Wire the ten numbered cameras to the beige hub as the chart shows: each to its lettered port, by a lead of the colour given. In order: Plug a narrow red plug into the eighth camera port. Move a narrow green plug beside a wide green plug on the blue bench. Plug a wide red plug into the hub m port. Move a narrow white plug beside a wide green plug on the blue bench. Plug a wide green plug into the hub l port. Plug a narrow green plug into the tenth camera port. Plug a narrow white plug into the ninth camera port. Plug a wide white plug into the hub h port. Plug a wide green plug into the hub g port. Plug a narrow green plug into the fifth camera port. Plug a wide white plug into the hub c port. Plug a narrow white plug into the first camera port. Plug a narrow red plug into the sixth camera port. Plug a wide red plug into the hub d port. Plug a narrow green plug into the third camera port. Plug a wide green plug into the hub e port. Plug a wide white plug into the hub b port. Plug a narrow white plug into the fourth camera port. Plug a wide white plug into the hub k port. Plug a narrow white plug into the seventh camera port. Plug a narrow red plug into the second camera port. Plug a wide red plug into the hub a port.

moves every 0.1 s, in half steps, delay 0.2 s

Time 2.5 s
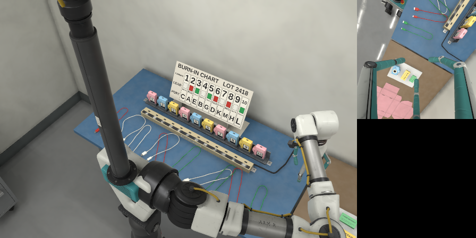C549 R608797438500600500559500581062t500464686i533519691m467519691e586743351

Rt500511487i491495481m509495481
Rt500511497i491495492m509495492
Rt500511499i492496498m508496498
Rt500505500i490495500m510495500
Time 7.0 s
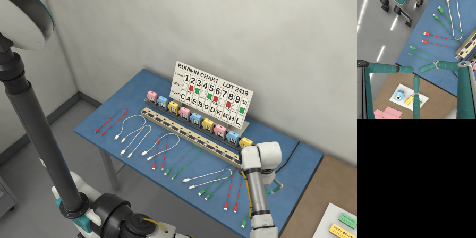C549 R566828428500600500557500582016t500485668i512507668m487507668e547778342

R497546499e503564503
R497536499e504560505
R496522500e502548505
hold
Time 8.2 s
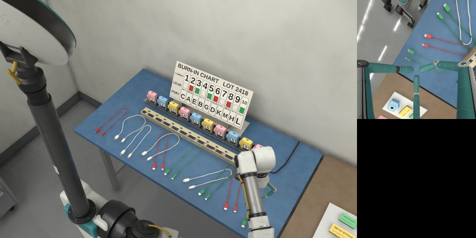C549 R559845437495599489548512587016t500485668i512507668m487507668e549793353

R460594553478476510500e503490591
R469600540478478510500e496508585
R478602529481478511500e491520578
R486590517484484509500e491514559
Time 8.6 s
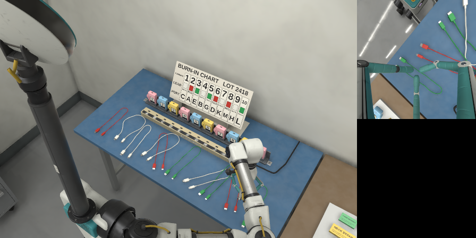C549 R552862445491596474534528590016t500485668i512507668m487507668e550791371

R491570508491488504500e493510538
R496538502
R496516500
R497502499500500500500
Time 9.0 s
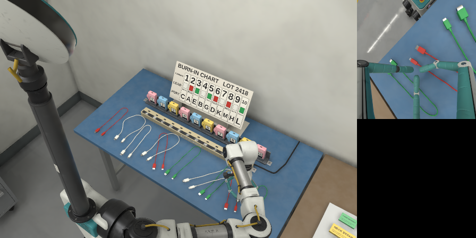C549 R551874447490594467527534590016t500485668i512507668m487507668e549794379

hold
hold
hold
hold
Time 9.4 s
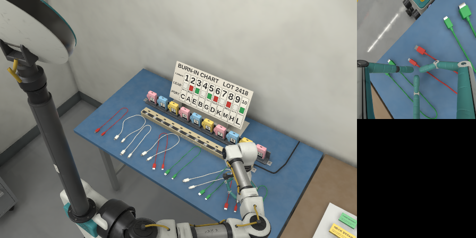C549 R551874447490594467526534590016t500485668i512507668m487507668e549794379

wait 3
Rt500501503
hold
Rt500492504
Rt500492504
Rt500492504
Rt500492503
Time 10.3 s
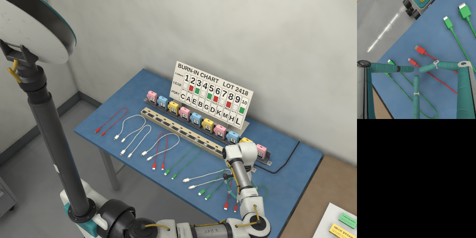C549 R551874446490594467526534590019t500481672i512507668m487507668e549794379

Rt500491503
Rt500491503
Rt500491503
Rt500491502
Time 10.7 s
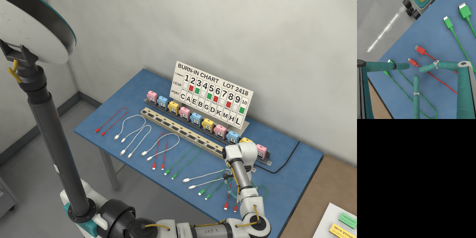C549 R551874446490594467526534590027t500469677i512507668m487507668e549794379

Rt500493502
Rt500495502
Rt500496502
R497502499t500496502
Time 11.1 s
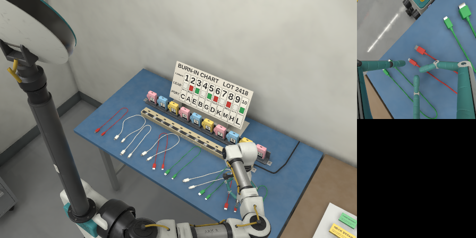C549 R551874446490594467526534590033t500460680i512507668m487507668e549794379

R492528486t500496502
R487552475t500497502
R487554475t500497502
R492536486t500496502
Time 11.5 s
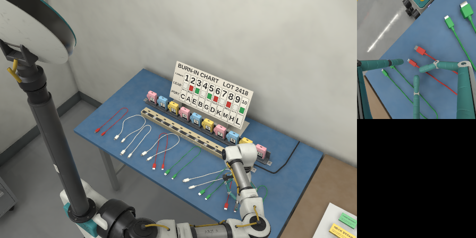C549 R550879445490594467527534590037t500454683i512507668m487507668e548796378

R496516495t500496502
R497508497t500496502
Rt500496501
Rt500496501
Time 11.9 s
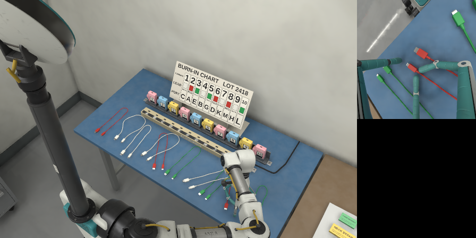C549 R549883443490594468527534590040t500448686i512506666m487506666e548797376

Rt500496501
Rt500518493i498500501m502500501
R497502497t500523486i496499501m504499501
R497498499t500519486
Rt500508489i497499502m503499502
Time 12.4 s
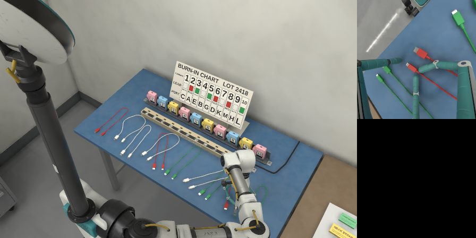C549 R549883443490594468527534590024t500466676i510505666m490505666e548797376

R498498501t500505494i497499501m503499501
Rt500504497i496499501m504499501
R498500501t500503499i496498500m504499500
R499500503t500505500i500501501m500501501
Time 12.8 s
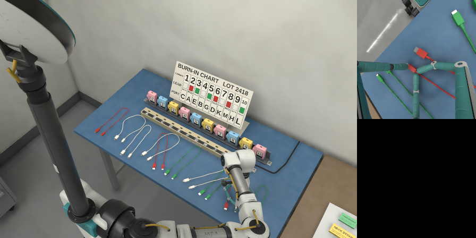C549 R549883443490594467527534590016t500472668i507503667m492503667e548797377

Rt500505500
R498496501t500505500
R498488501t500505500
R498478501t500505500i500502500
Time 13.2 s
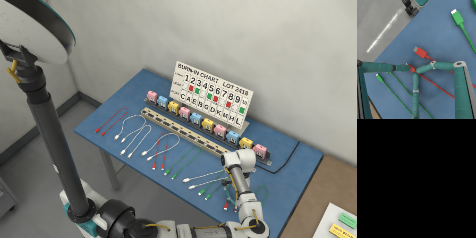C549 R550883444490594467527534590012t500478668i507502667m492503667e548797377

R497466503t500505500m500501500
R498454505t500505500
R500448509t500505500
R501446513t500505500
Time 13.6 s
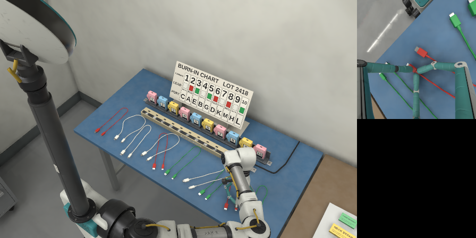C549 R550877445490594467526534590008t500486667i507504668m492504668e548796377

R502450514t500505500
R500466511t500505500
Rt500505500
Rt500505500
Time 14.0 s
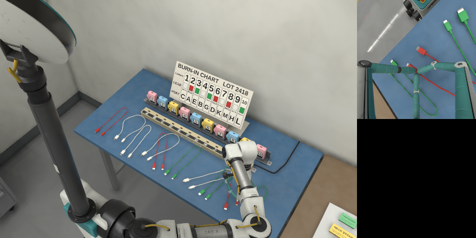C549 R550870447490594467526534590005t500491667i507504668m492504668e549793379

R497496499t500500499m501499499
Rt500502498i496497497m505497497
Rt500504496i492495495m508495495
Rt500506496i490495494m510495494
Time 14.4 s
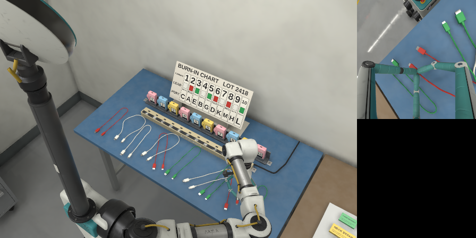C549 R550869447490594467526534590001t500495666i507504667m493503667e549793379

Rt500506496
hold
R499492503504502498500t500505498i490495495
R501468517514504492500
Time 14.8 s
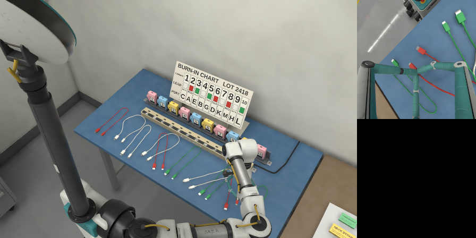C549 R550869447490594467526534590000t500497665i507503667m493503667e549793379

R503440536525506487500e509472476
R501426556534508483500
R501430572536510482500
R497440582536510482500
